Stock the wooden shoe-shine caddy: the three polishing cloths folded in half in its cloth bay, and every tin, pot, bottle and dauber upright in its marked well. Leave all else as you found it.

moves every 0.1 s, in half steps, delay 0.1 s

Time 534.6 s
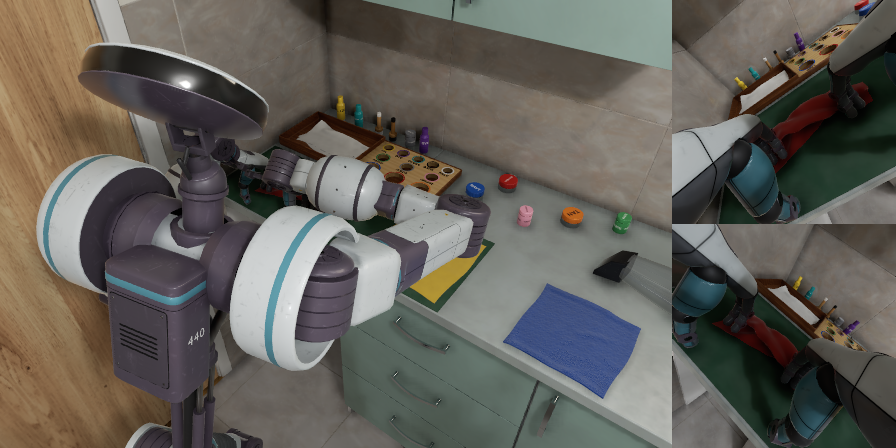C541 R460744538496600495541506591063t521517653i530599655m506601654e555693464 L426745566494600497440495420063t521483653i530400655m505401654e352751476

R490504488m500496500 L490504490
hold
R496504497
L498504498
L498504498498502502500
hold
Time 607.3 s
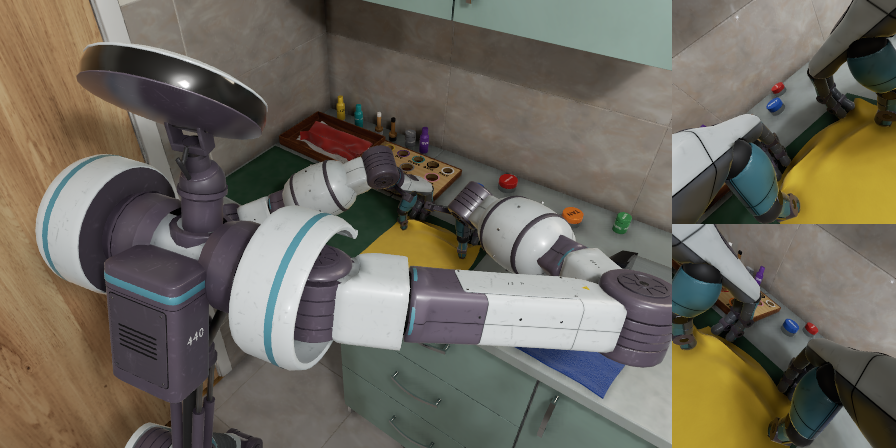C541 R573745505500600501546499589039t521518654i530578655m506576654e601663376 L542745532500600502423502436037t521482653i530416656m506433655e412730509

Ri500495500 Li500511499m500506500
Ri500494500
Ri500493500m500501501 Li500510499
Ri500492499 Li500512498
Ri500491499 Li500512498
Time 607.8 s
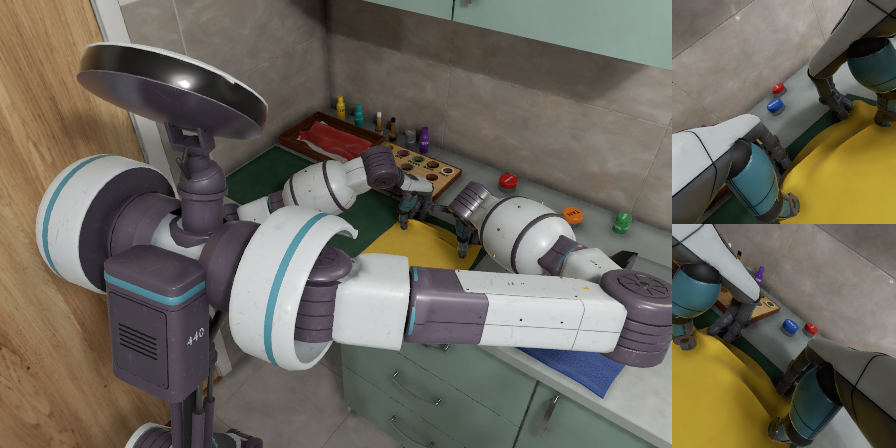C541 R573745505500600501546499589038t522518654i530574656m506578655e601663375 L542745532501600502423502436030t521482653i530423656m506440655e412730509

Ri500490499 Li499512498
Ri500490499 Li499510499
Ri499489498 Li499511498
Rt501520497i499486494m500494498 Lt500494500i500510498
Rt502534493i498479490m500489496 Lt501478497i499515494m501504497
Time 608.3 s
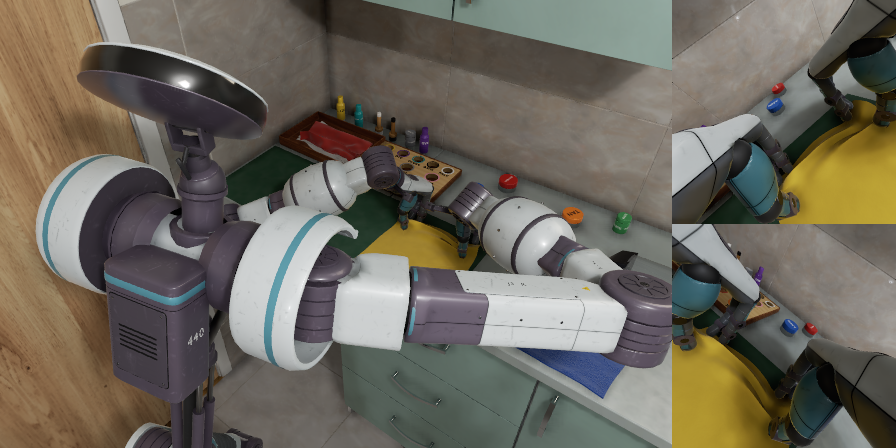C541 R573745505500600501546499589029t521521653i530562655m506577654e601663375 L542745532500600502423502436025t521481653i530432656m506440655e412730509

Rt504543488i499477488m501486495 Lt502465493i499522491m501509495
Rt503533489i499483492m501489496 Lt504457487i499526487m501512493
Rt503529490i501482492m500493498 Lt503468489i499518491m501508495
Rt504527490i499481491m500495499 Lt503469489i499518491m500505497
Rt504527490m500495499 Li499519491
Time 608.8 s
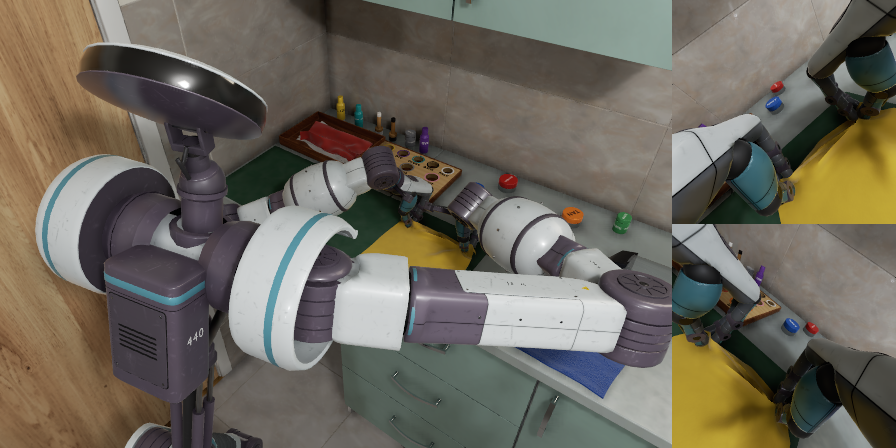C541 R572745505500600501546499589000t521542650i529556652m506562650e601663376 L541745531499600502423501436000t522463652i529445652m509447651e412730509

Rt504528490m500494499 Lt503468488
Rt505529489i498481490m500493499 Lt503467488
Rt505529489 Lt504466487
Rt505530488m501492497
hold
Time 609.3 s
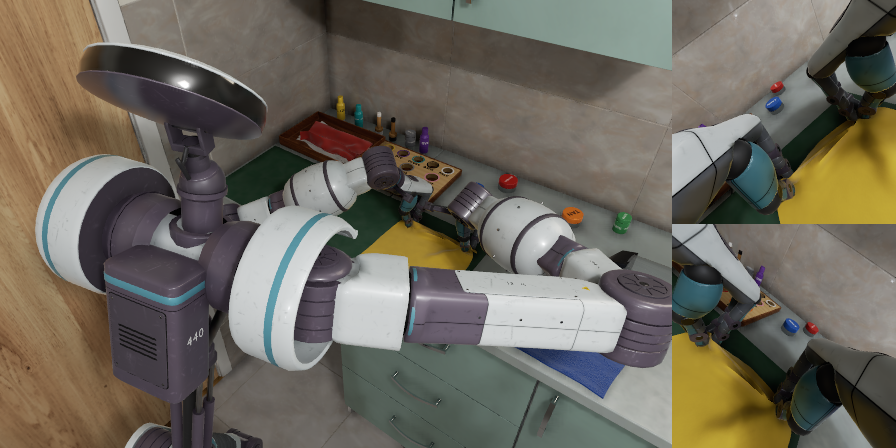C541 R572745505500600501546499589000t520544651i530556653m506560652e601663375 L541745531499600502423501436000t522463652i529445652m506447651e412730509

L500504502
R502504500t506530487m501492496 L500502502
R500498500 L500498500
R498492500500498500500 L500490498
R496486499 L501484496
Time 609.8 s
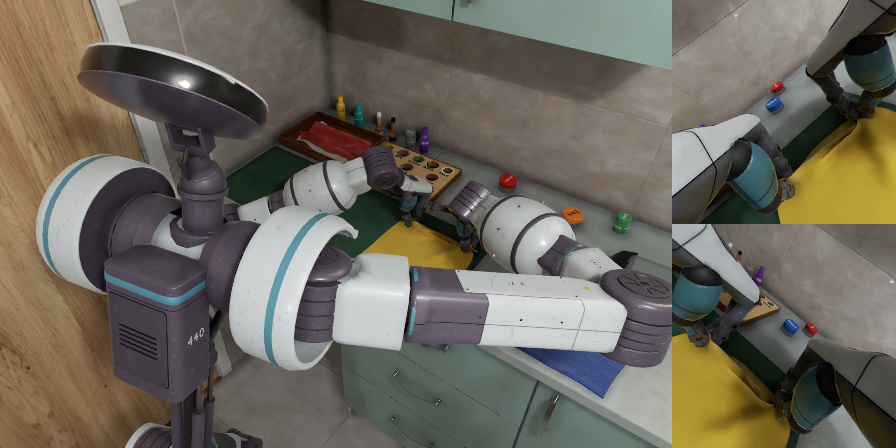C541 R572744505500600501546499589000t519545651i530555652m507560652e601663375 L541744531499600502423501436000t522463652i529445652m506447651e413730509

R494482499500498500500 L501482496
R494480499 L499482496e502490509
R494480499500498500500 L499480496
R496482497500498500500e500488498 L497480495
R497482495500498500500e501486494 L497482495
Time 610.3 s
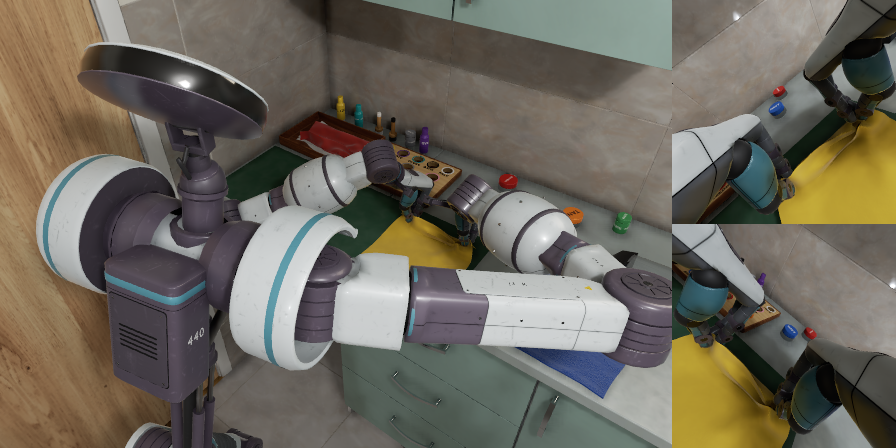C541 R571739504500600501544499590000t519545651i530555652m507560652e601661374 L541739530499600502423501436000t522463652i529445652m506447651e413728511

R497480495500498500500 L497482495
R497482495500498500500 L497482495
R496480497500498500500 L495482495500502498500
R495482495500498500500 L495482495
R495482495 L495482495
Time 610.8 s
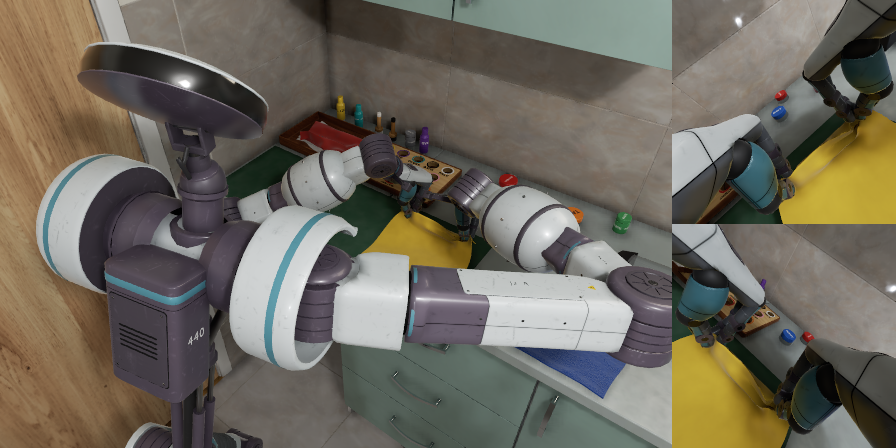C541 R570733503501600501543499590000t519545651i530555652m507560652e602658372 L540734529500600502422502437000t522462652i529445652m506447651e413727512

R497482495500498500500 L497480495
R497482495 L497482495
R497488495 L497486495500502500500
R496492497 L496490497
R498496500
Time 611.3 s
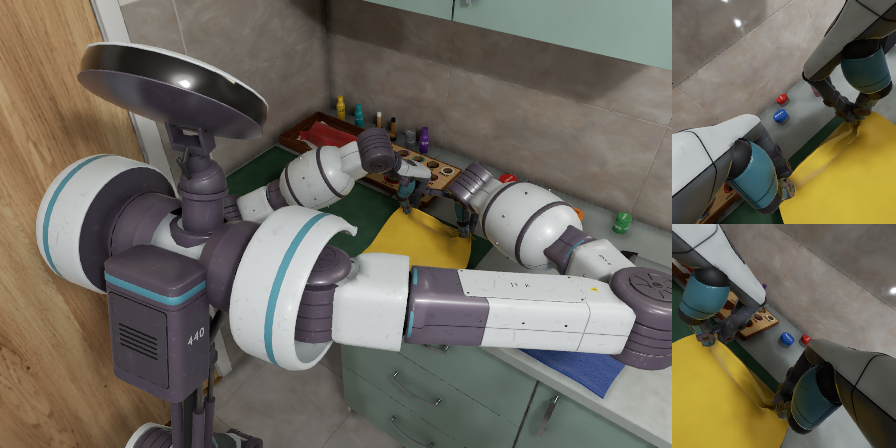C541 R569729502501600501542499591000t519545651i530555652m507560652e602657371 L539730527501600502422502438000t522462652i529445652m506447651e414726512

R500498500
hold
hold
R500490500 L498492498
R498480498502498498500 L497482495
R496472497 L497472495502500498500
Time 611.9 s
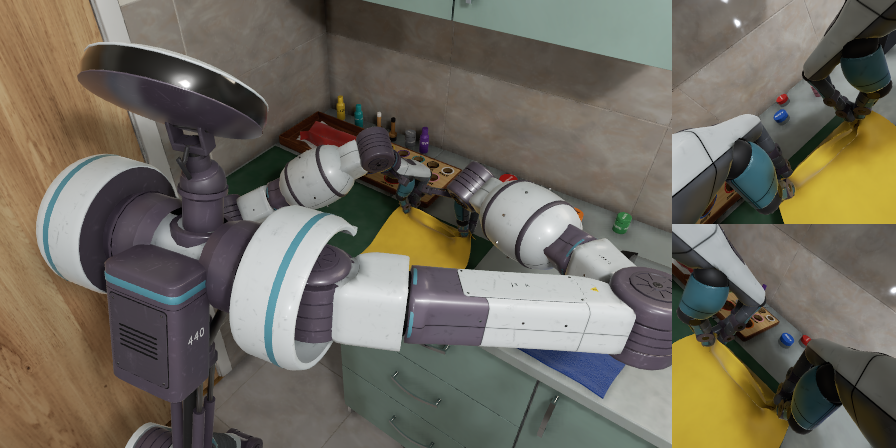C541 R569728502500600501542499591000t519545651i530555652m507560652e602657371 L539729527500600502422502438000t522462652i529445652m506447651e414726513

R496470497 L496468497e502486513
R496462497502500500500 L496462497502500498500e497470528
R496458499 L494458499e490454539
R496452501502500498500 L494454501500500498500e487446544
R494448501502500498500 L494450501500500498500e490444543
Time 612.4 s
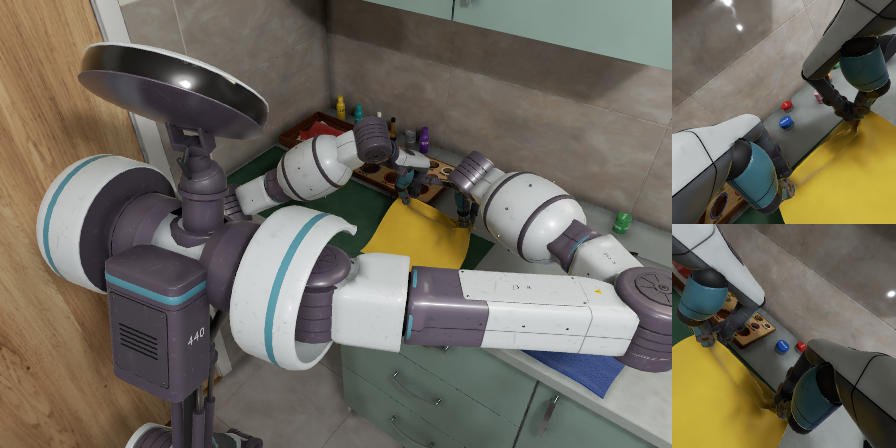C541 R568717501501600504541496591000t519545651i530555652m507560652e602654368 L538718527502600505422505438000t522462652i529445652m506447651e413716521

R494450501502500498500 L491450502500500498500e494458531
R495448505502500498500 L493448503503500496500e501470518
R493452505502500498500 L493450505
R492450509 L492452511500500498500
R488450518502498498500 L488450518
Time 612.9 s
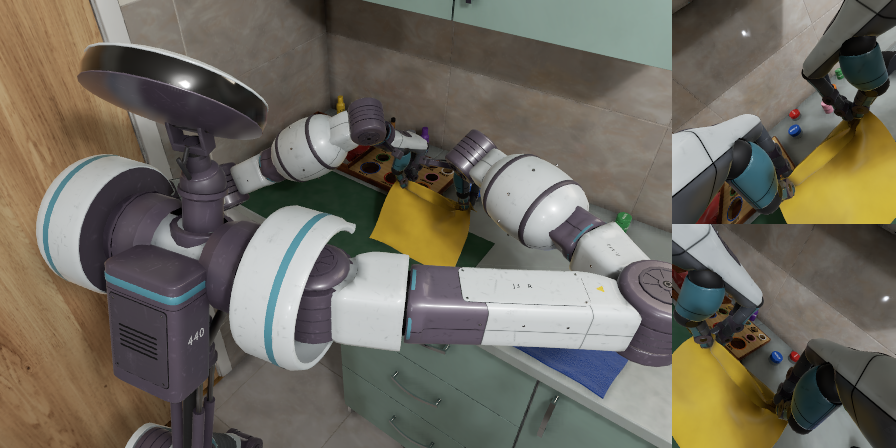C541 R566703502503600506541493591000t519545651i530555652m507560652e602651369 L536704528505600506422507438000t522462652i529445652m506447651e413707526

R485450528e502482531 L485450528502498498500
R483452535502498498500 L481452535502496498500
R480454541502496498500 L478454541500496498500
R476464542502494500500 L478462543500496498500
R476468542502496500500 L476468542502496498500
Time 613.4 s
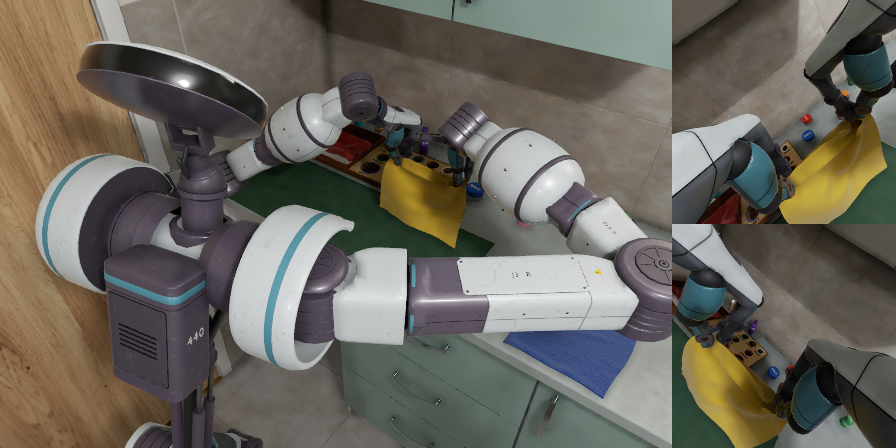C541 R563691510504600508539491592000t519545651i530555652m507560652e602648377 L532692535506600507424509436000t522462652i529445652m506447651e411702529

R476480540502496498500 L474480540502496500500
R472490539 L474490540500494500500
R472496537500496500500 L474496538
R472496537500496500500 L472498537502496500500
R472498539502496500500e496494544 L470498539
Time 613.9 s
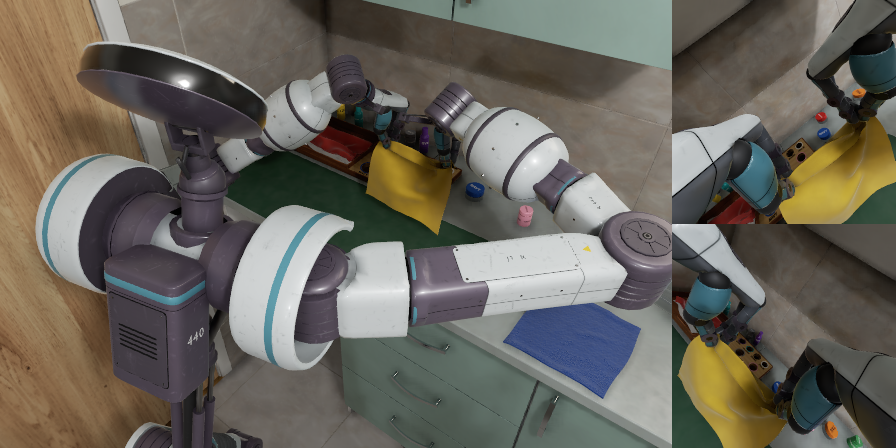C541 R555687521504599509535490593000t519545651i530555652m507560652e602647391 L525687546506599508426510433000t522462652i529445652m506447651e405699532

R470498539 L470496537500496500500e468494510
R468498539500496500500 L468498539500496500500
R468496541 L468496541
R465500542500496500500 L468502541500498500500
R463500542 L465500542502496500500
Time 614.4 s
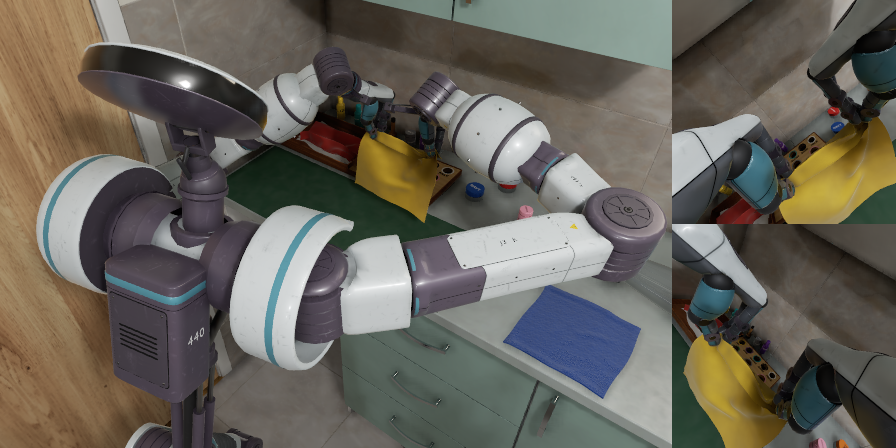C541 R546686533503599510532490594000t519545651i530555652m507560652e599646407 L516687558506599509428511431000t522462652i529444652m506447651e395698534

R463498542502496500500 L463498542502496500500
R463498542502496500500 L463498544500496500500
R463498544502496500500 L463498544500496500500
R461500545 L461498543502496502500
R459500545500496500500e480494553 L459500543502496502500
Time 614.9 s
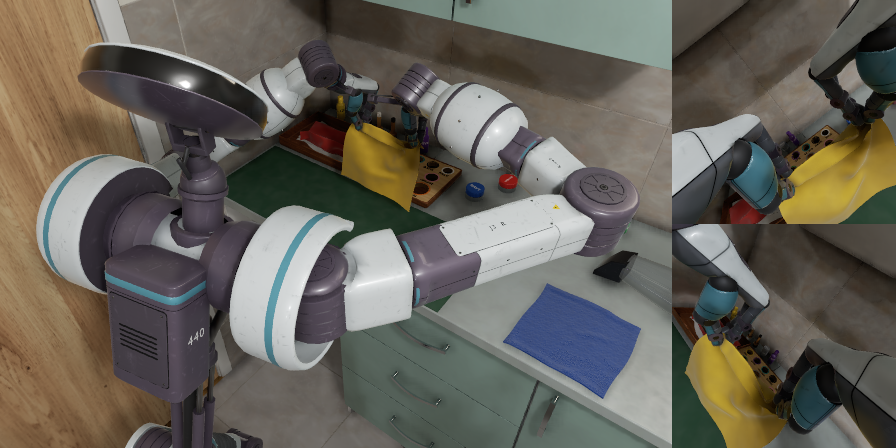C541 R536686545503599510529489595000t519545651i530555652m507560652e595646421 L506686570505599510431511428000t522462652i529444652m506447651e387697535

R459500543500496500500e478492553 L461500543
R464498540 L462500540502496500500
R467500534502498500500 L465500534
R472498531502496500500 L470498531
R473500525 L477500526500498502500
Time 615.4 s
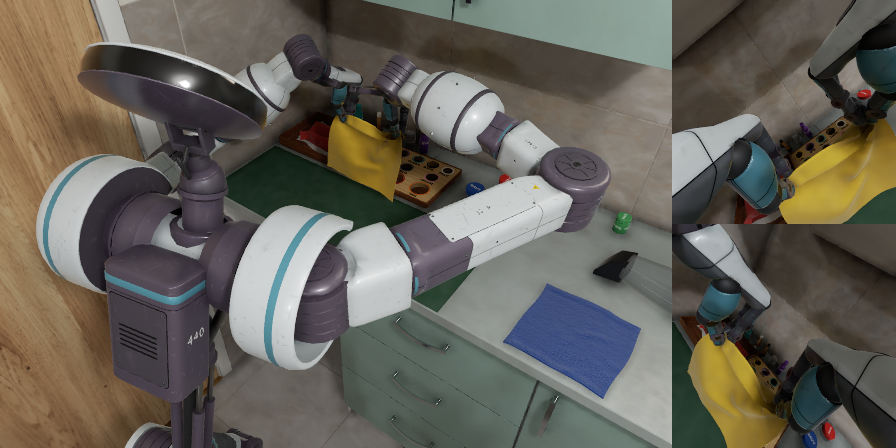C541 R526685556502599511526489596000t519545651i530555652m507560652e589645434 L496686581504599511433511427000t522462652i529444652m506447651e379696535

R479502523 L479502523
R482502517500498502500 L482500517502498500500
R490500508 L490500508
hold
hold
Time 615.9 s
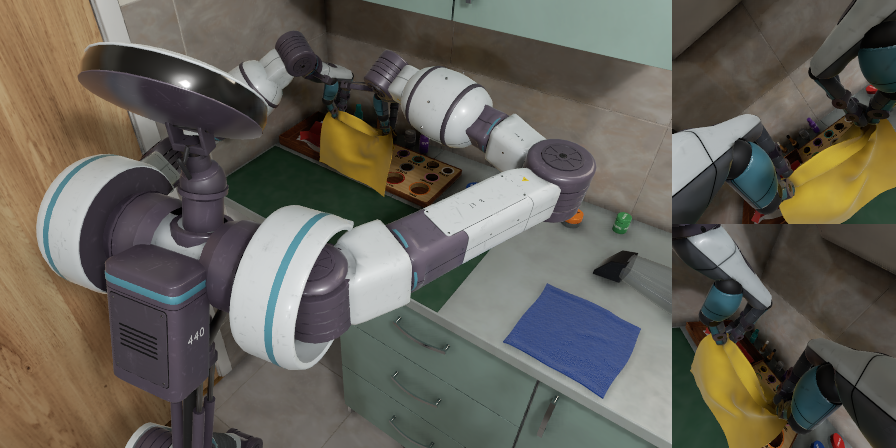C541 R522686560501599510525490596000t519545651i530555652m507560652e587645438 L491686585503599512434511426000t522462652i529444652m506447651e377695535

hold
hold
L500500502
hold
L500500502
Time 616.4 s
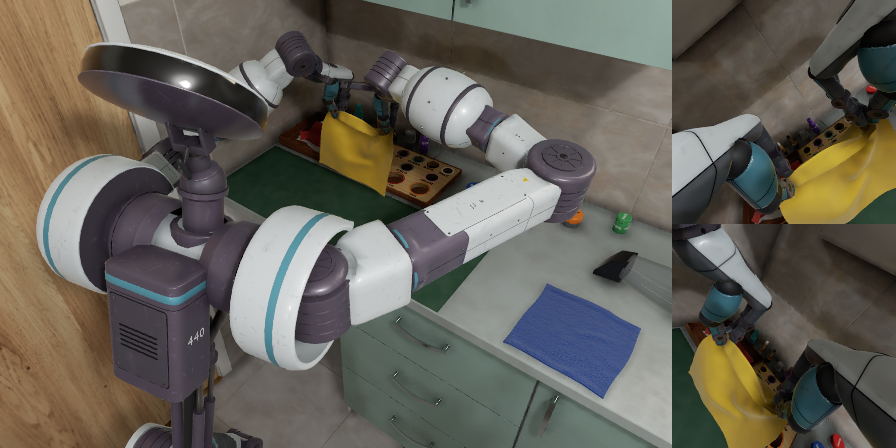C541 R522686560501599510525490596000t519545651i530555652m507560652e587645438 L491686585503599512434511426000t522462652i529444652m506447651e377695535

R500500500
hold
hold
hold
hold
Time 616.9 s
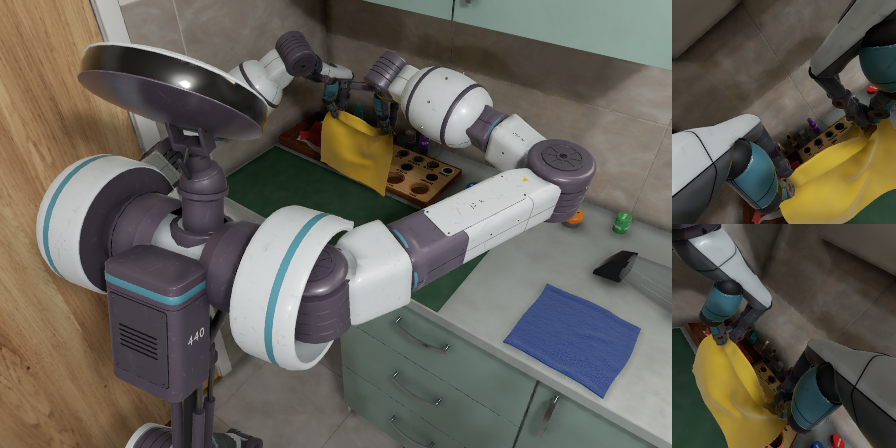C541 R522686560501599510525490596000t519545651i530555652m507560652e587645438 L491686585503599512434511426000t522462652i529444652m506447651e377695535

hold
hold
Le520522492
L500498500e542546482
Le554556476
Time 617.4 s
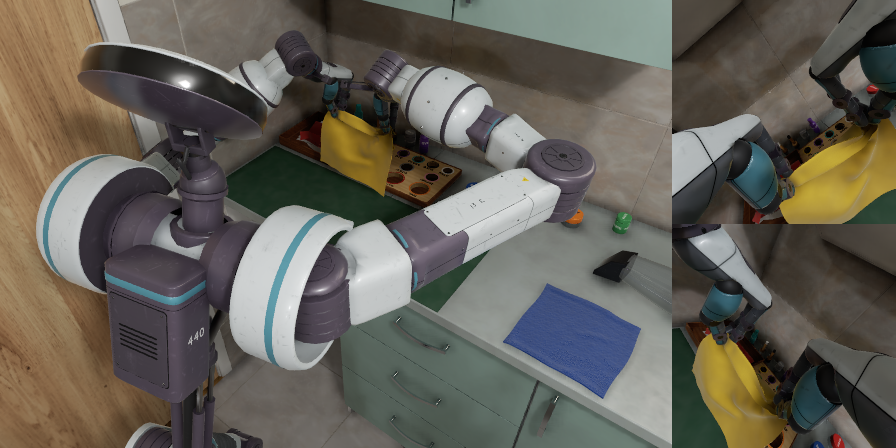C541 R522685560501599510525490596000t519545651i530555652m507560652e587645438 L491686585503599512434511426000t522462652i529444652m506447651e378697534

Le558554474
Le560550473
L500500500e563546471
Le565542470
L500500500e568538466
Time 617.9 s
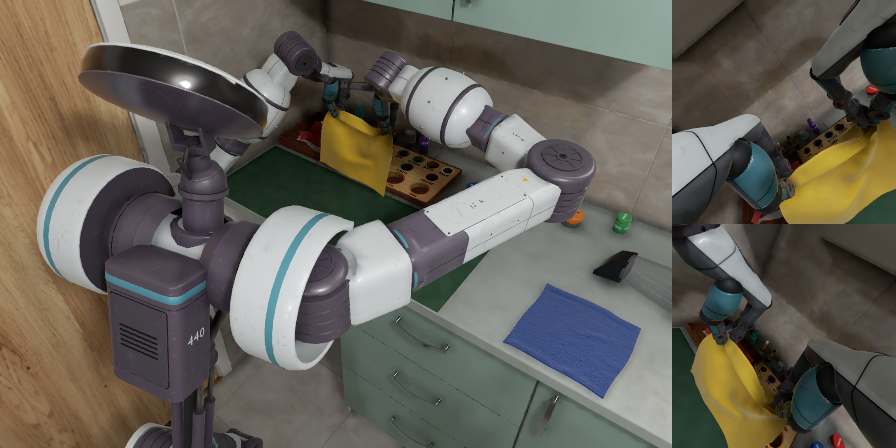C541 R522686560501599510525490596000t519545651i530555652m507560652e587645438 L491686585504599511434511426000t522462652i529444652m506447651e393711527

Le568534466
L500500500e570530467
Le563526467
hold
hold
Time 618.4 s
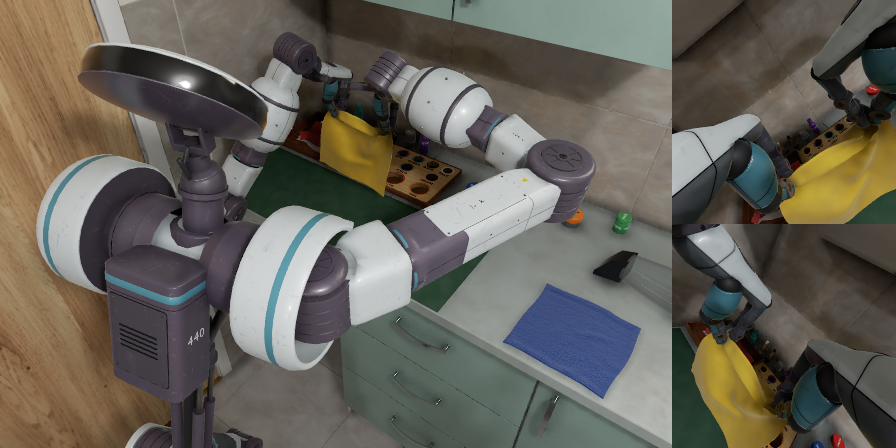C541 R522686560501599510525490596000t519545651i530555652m507560652e587646438 L491687585504599511433511426000t522462652i529444652m506447651e411721518

hold
hold
hold
hold
hold
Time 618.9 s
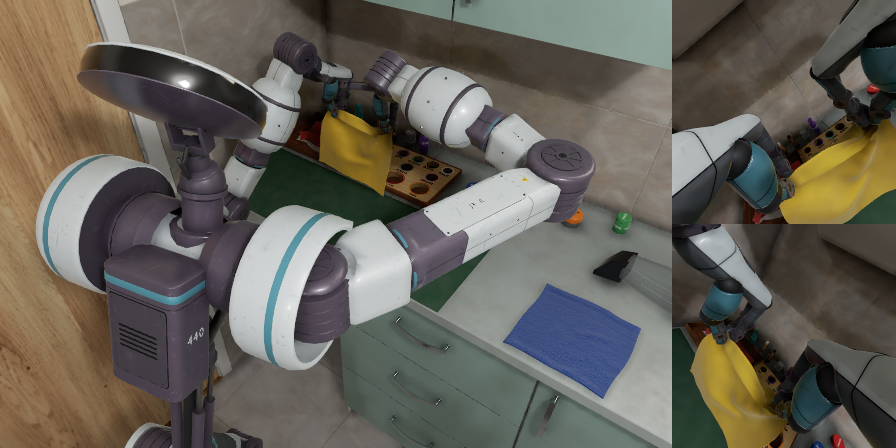C541 R522686560501599510525490596000t519545651i530555652m507560652e587645438 L491686585503599512434511426000t522462652i529444652m506447651e412721517

hold
hold
hold
hold
R497500507 L497500507
R491500517 L491500517500498500500e481490513
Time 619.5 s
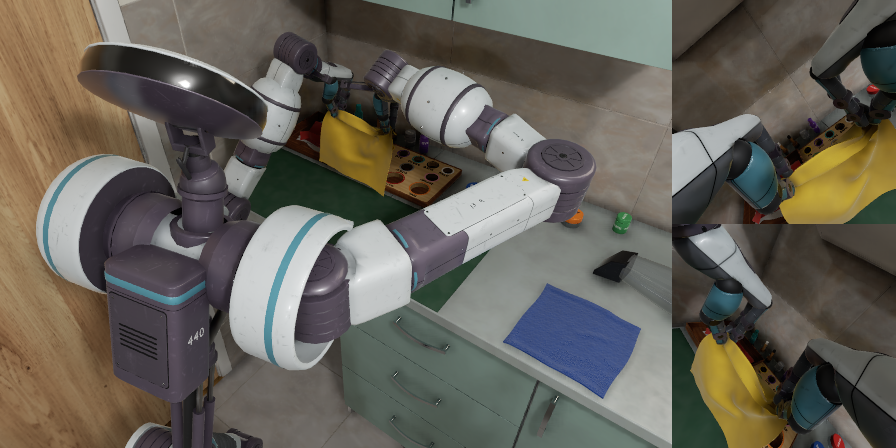C541 R522685560501599510525490596000t519545651i530555652m507560652e587645439 L491686585503599512434511426000t522462652i529444652m506447651e412721517

R487500524 L487498524e465484522
R484498530500498500500 L482500529e470484519
R481498535 L481500535e481488513
R481498537502498500500 L482498539500498500500
R482500543 L482498543
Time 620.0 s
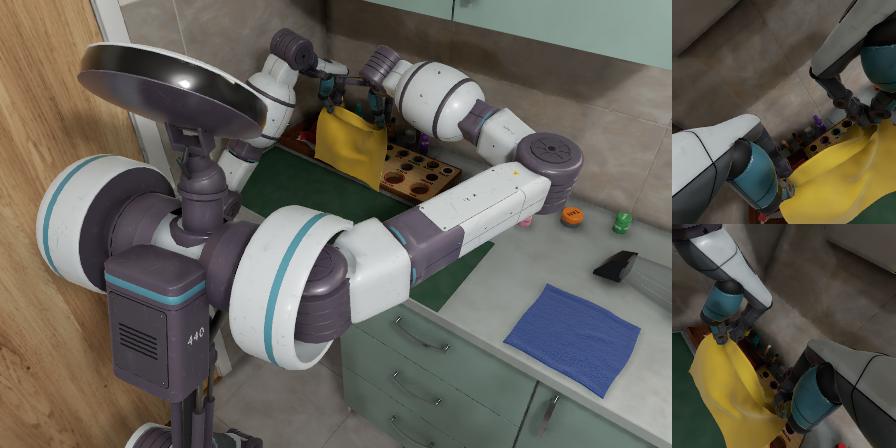C541 R518685568501599510524490597000t519545651i530555652m507560652e582645446 L487686593502599512434510425000t522462652i529444652m506447651e405717522

R481498547502498498500 L479498547502498498500
R478498549 L478500549502498498500
R480500549502498500500 L478500549502498498500
R482500550502498500500 L482498550
R484500550 L484498550502498500500
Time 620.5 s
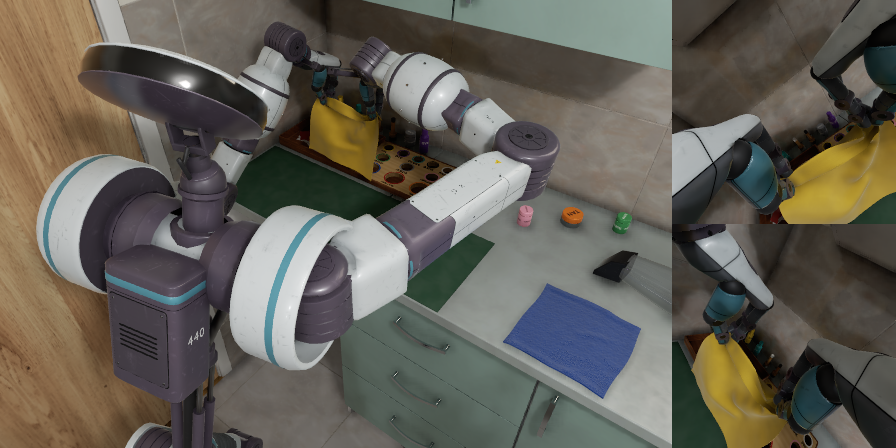C541 R513685579501599511522489597000t519545651i530555652m507560652e576645455 L482686605503599512436511424000t522462652i529444652m506447651e403713525

R484498550504498499500 L484498550504498501500
R487500548 L484500550504498499500
R487500548 L487500548
R487500548504498501500 L487498548502498498500
R488500551 L488500551502498498500
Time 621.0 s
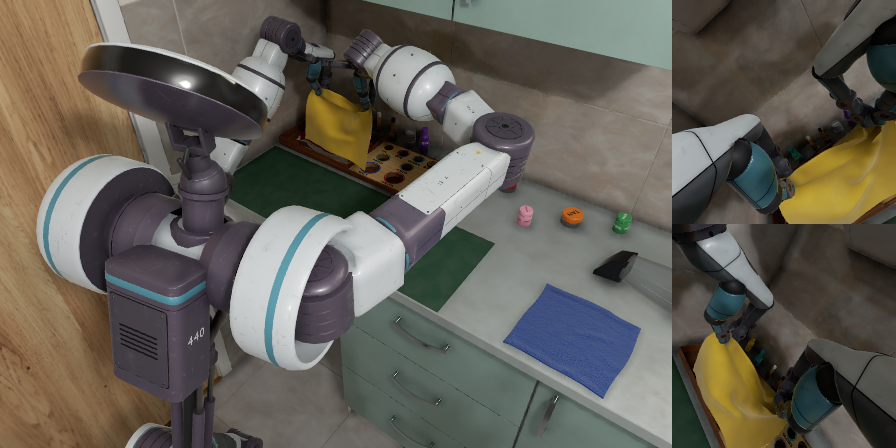C541 R509685593501599512521488597000t519545651i530555652m507560652e567645464 L479686618503599514437512424000t522462652i529444652m506447651e402708528

R491502549 L488500551
R488500551504498499500 L488498551504498499500
R487500555 L488500553
R487500557 L487500557505498497500
R487500557504500499500 L487500559
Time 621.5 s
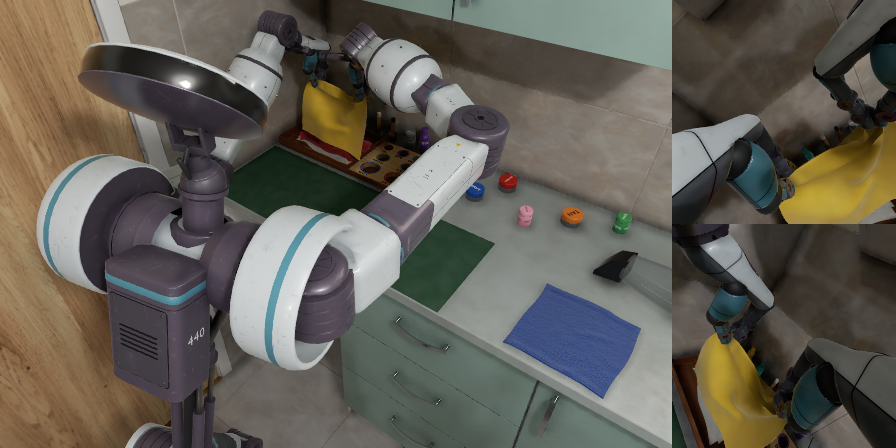C541 R506685609501599514519486597000t519545651i530555652m507560652e555646475 L475685634503599516438514423000t522462652i529444652m506447651e402700532

R489502555506500499500 L489502557
R494502554506498499500 L494500554505500497500
R502502551 L502500551
R507504548504500499500 L509502549505498497500
R516502544506500499500 L516502544505498497500
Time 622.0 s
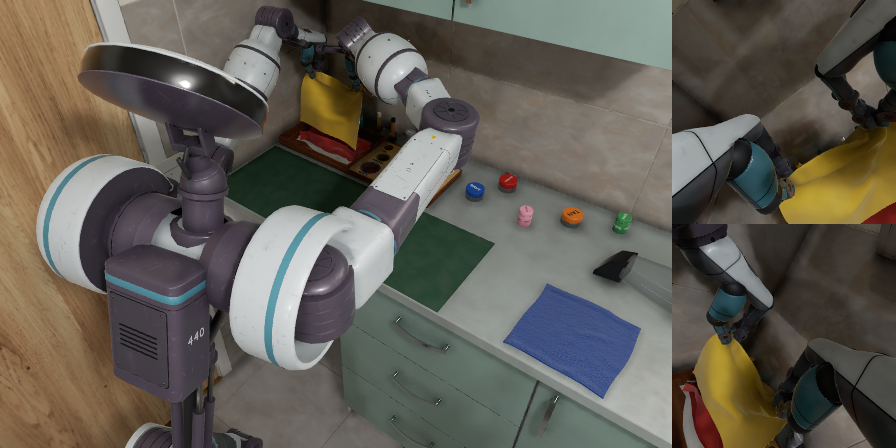C541 R504685622501599517518483597000t519545651i530555652m507560652e545646482 L473686648505598517439517423000t522462652i529444652m506447651e404693535

R523504539506500499500 L523504537505500497500
R528506534 L528504534
R528508532504500499500 L528506532504500499500
R525508529504500499500 L527508530505500497500
R522508525504500499500 L522508525505500497500
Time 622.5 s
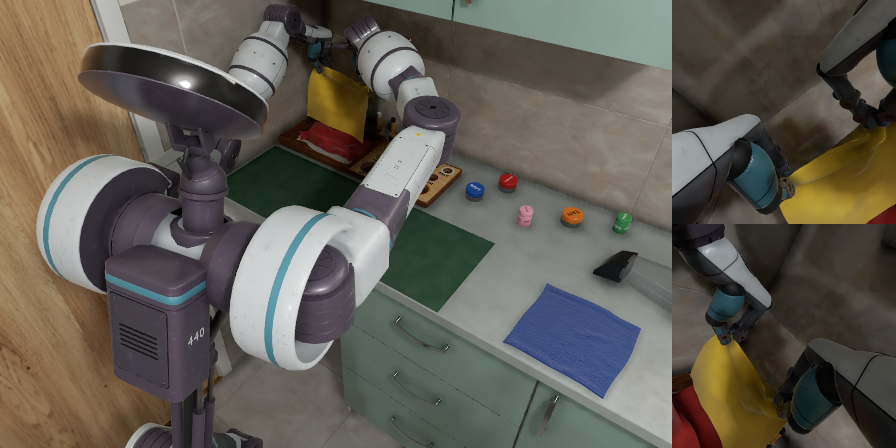C541 R510686633501598520518480596000t519545651i530555652m507560652e537647486 L479687658507598520439520423000t522462652i529444652m506447651e410685537

R516506521504500499500 L516506521
R513506515 L513504517
R509502508 L509502508
hold
L502500498502500500500
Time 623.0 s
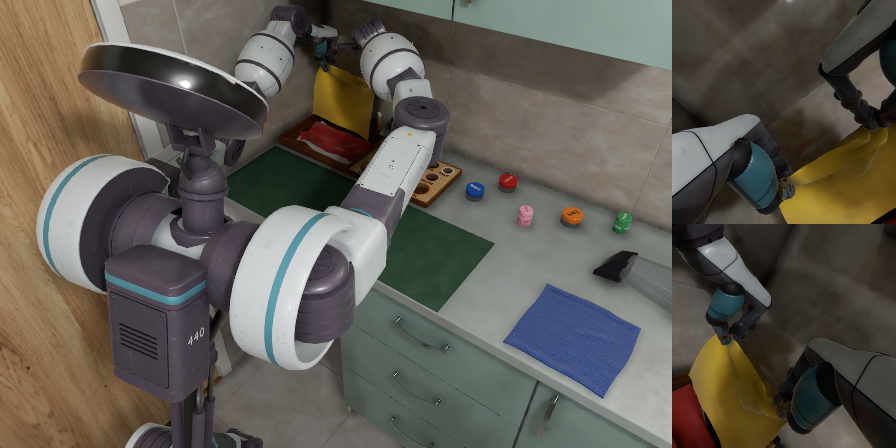C541 R514688638502598522518478596000t519545651i530555652m507560652e533648488 L484689663508597521440522423000t522462652i529444652m506447651e414679538

L500500500
hold
hold
hold
R500500500
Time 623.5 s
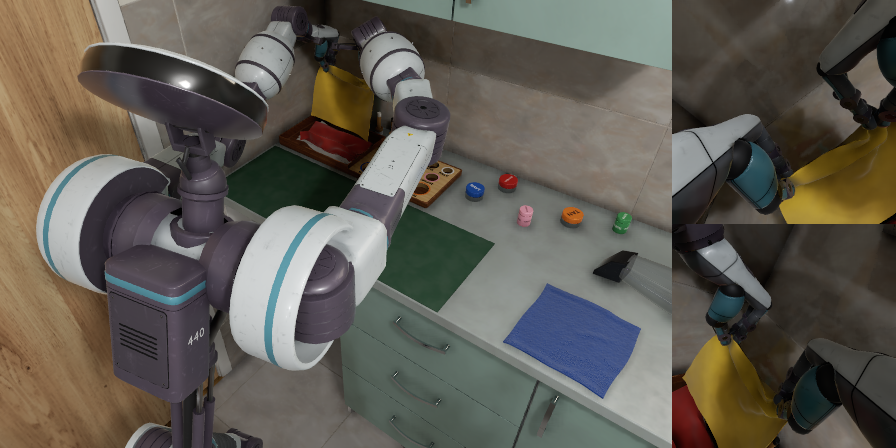C541 R514688638502597522518478596000t519545651i530555652m507560652e533648488 L484689663508597522439522424000t522462652i529444652m506447651e414680538

hold
hold
hold
hold
hold
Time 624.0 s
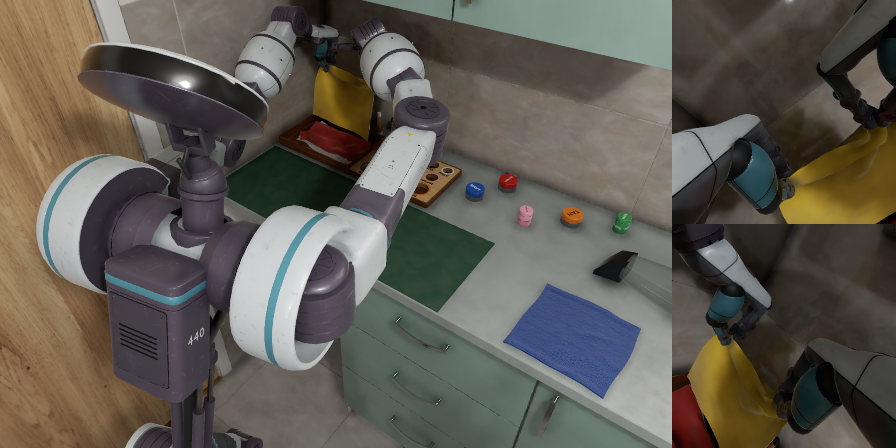C541 R514688638502597522518478596000t519545651i530555652m507560652e533648488 L484689663508597522439522424000t522462652i529444652m506447651e414680538

hold
hold
hold
hold
hold
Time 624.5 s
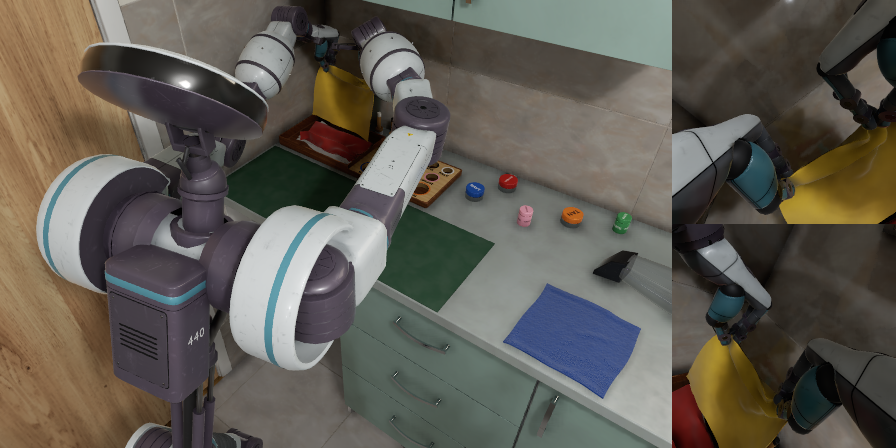C541 R514688638502597522518478596000t519545651i530555652m507560652e533648488 L484689663508597522439522424000t522462652i529444652m506447651e414680538

hold
R503504505502500500500 L505504505500500498500
R508510510 L508510510502500498500
R511516514502500498500 L510516512502500498500
R508520512 L508522512
R503528505 L503528507
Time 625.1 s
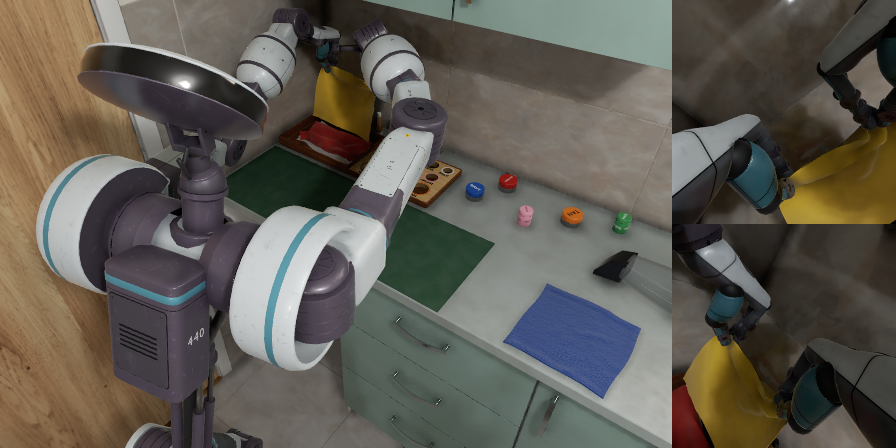C541 R516690640502597523518477596000t519545651i530555652m507560652e532649489 L485691665509597523440524424000t522462652i529444652m506447651e415679538

R496534497500500500500 L496532497
R492536490498500502500 L492536490498500502500
R490534486 L490532488
R487528483496500501500 L487528483497500504500
R483528481494500501500 L484530479495500503500
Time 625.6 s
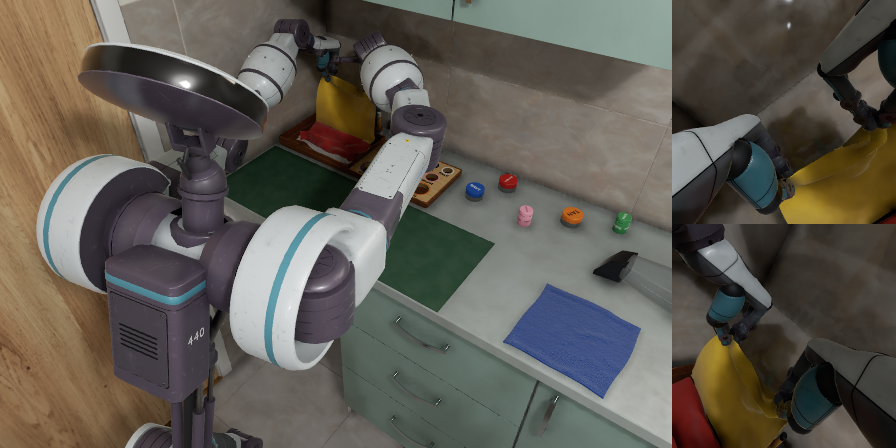C541 R515698639502597523518477596000t519545651i530555652m507560652e533654488 L484699664509597522440523424000t522462652i529444652m506447651e414684536

R480524478 L482524476495500503500
R479524473496500501500 L479522473495500503500
R477522471494500501500 L477522471495500503500
R475520471494500501500 L477520471495500503500
R477520471494500501500 L477522473495500503500
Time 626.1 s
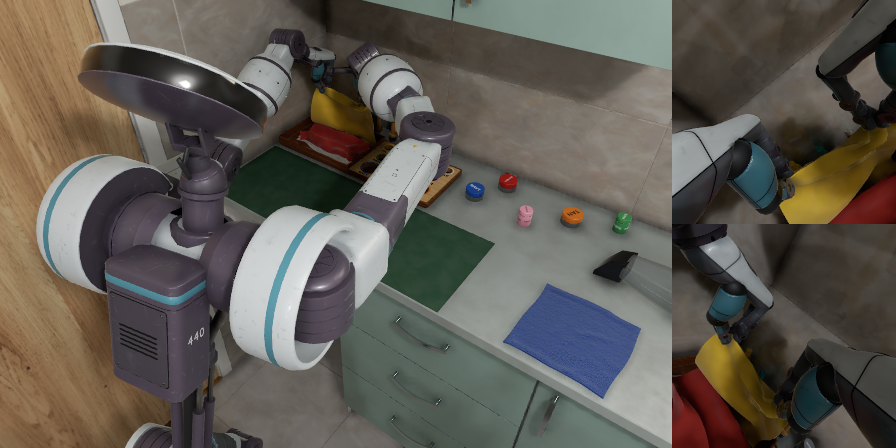C541 R509705632501598518518482597000t519545651i530555652m507560652e537656486 L479706657505598519439518423000t522462652i529444652m506447651e409694534

R479522473494498501500 L477522473495500503500
R477522473493498503500 L479524473495500503500
R479524473 L479524473495498503500
R480524476496500501500 L478524475495498503500
R480524476494500501500 L480524476495500503500
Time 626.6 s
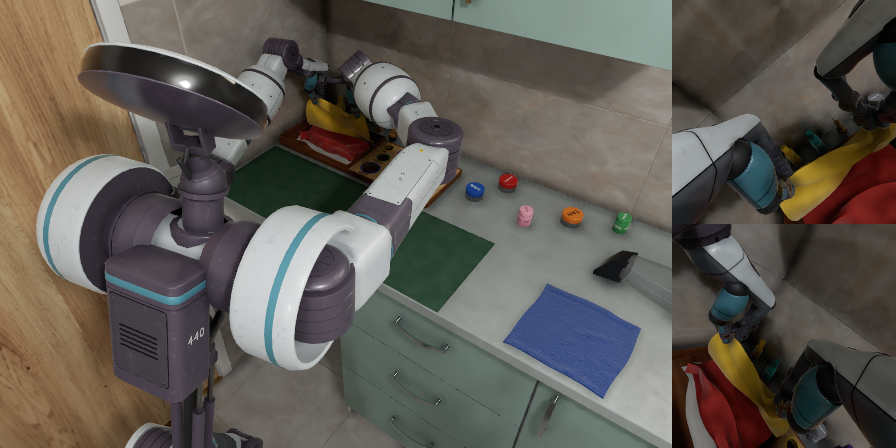C541 R503711625500599514518486597000t519545651i530555652m507560652e541658484 L473712650503599516439514422000t522462652i529444652m506447651e402703531

R478522475494500501500 L480524476495500503500
R478524475496500501500 L480524476495500503500
R478524475496500501500 L480524476496500501500
R482522476 L482522476496500501500
R483520481496500501500 L484520479
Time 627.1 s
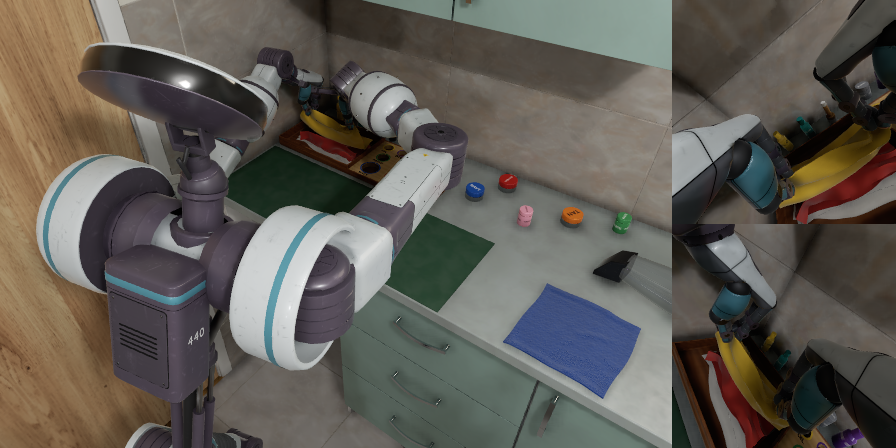C541 R497718617500600510518491598000t519545651i530555652m507560652e544661482 L466719642500599512439510421000t522462652i529444652m506447651e396712526

R487518483 L487516483498500502500
R489514486 L489514486
R492510490498500500500 L492512490498500502500
R495506495 L495506495498500502500
hold
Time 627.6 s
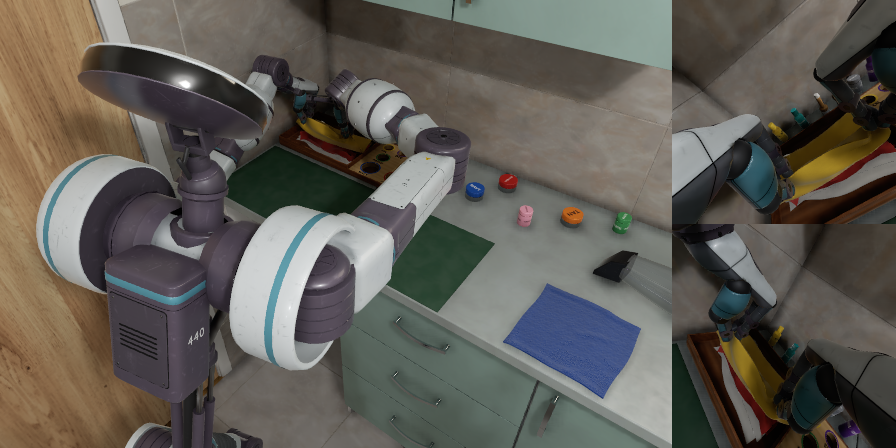C541 R494722613499600508519492598000t519545651i530555652m507560652e545662481 L463723639499599511439508421000t522462652i529444652m506447651e393716524

L500500500
hold
hold
hold
L500500498
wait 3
R501500504 L503500505
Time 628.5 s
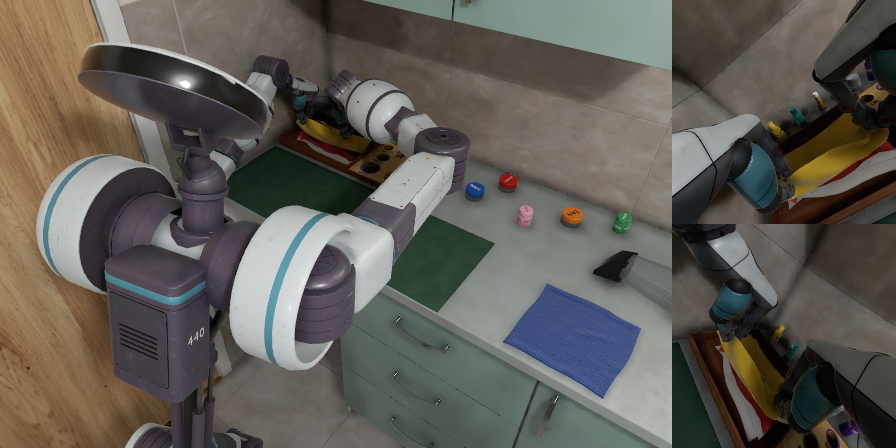C541 R494722613499600507518493598000t519545651i530555652m507560652e544662481 L463723638499600510439507421000t522462652i529444652m506447651e393716524

R504502511 L506502511
R507506518498500502500 L506504520498500502500
R510508522 L508508524
R511508527498500500500 L511508527
R511508527 L514510525
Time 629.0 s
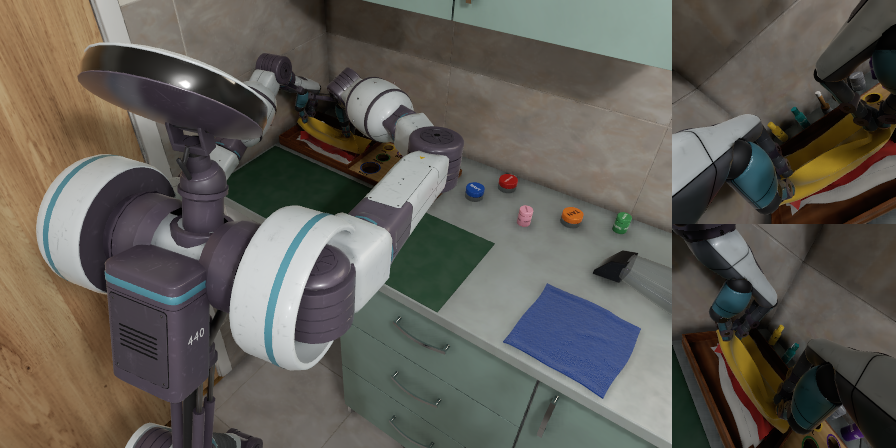C541 R495723617499600506519494598000t519545651i530555652m507560652e541663483 L465724642498600508439505421000t522462652i529444652m506447651e396712526

R513508529 L515506527500500500500
R515508529500500500500 L515508529
R517508530 L516506532500500502500
R516508532500500500500 L516508532
R517510530 L517508530
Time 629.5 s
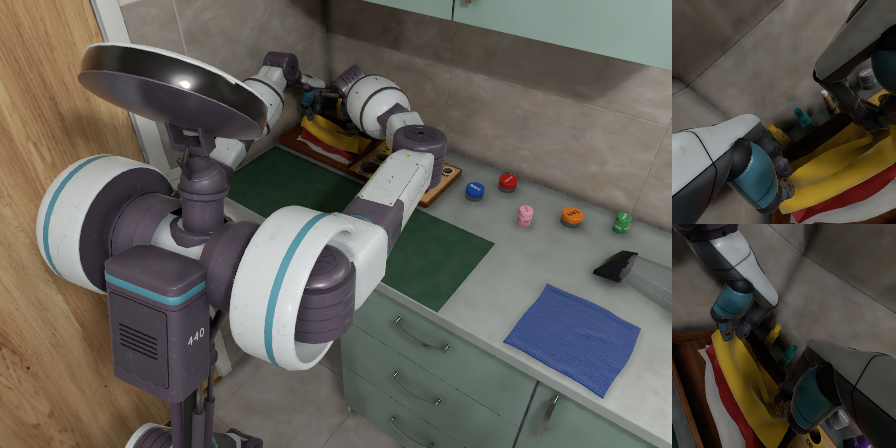C541 R500726626499600505518496598000t519545651i530555652m507560652e531664488 L470727651497600507439504421000t522462652i529444652m506447651e404702531

R514510525500500500500 L512510525
R509512516500500500500 L507512516500498500500
R502514509498500500500 L504514509
R499520504 L501520504500500502500
R498522502 L498524502
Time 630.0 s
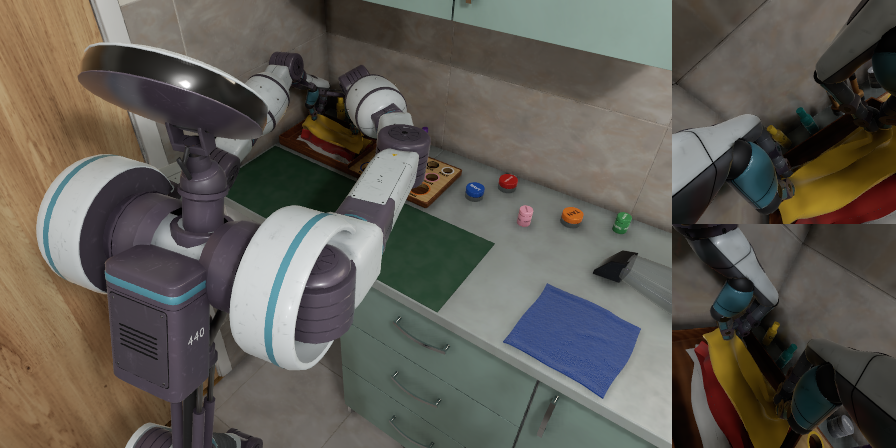C541 R502729630498600503518497598000t519545651i530555652m507560652e525665490 L472730655497600507439503421000t522462652i529444652m506447651e407698532

R498522500500500500500 L498522500
R498518498498500500500 L498518498
R498510498 L500508498500500500500
hold
L500500500
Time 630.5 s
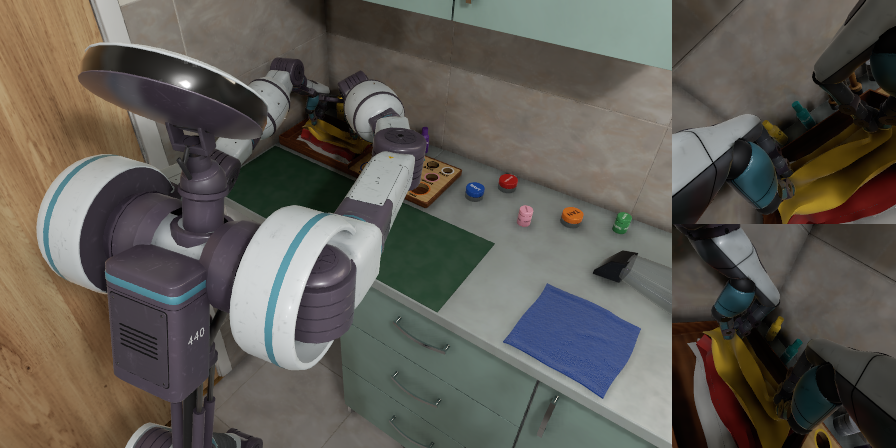C541 R501734630499600502518498598000t519545651i530555652m507560652e523667491 L471734655496600506439502421000t522462652i529444652m506447651e407700532

hold
hold
R501496504 L502498502
R503494505 L503494505
R505492507 L505490507
R507494507 L507492507
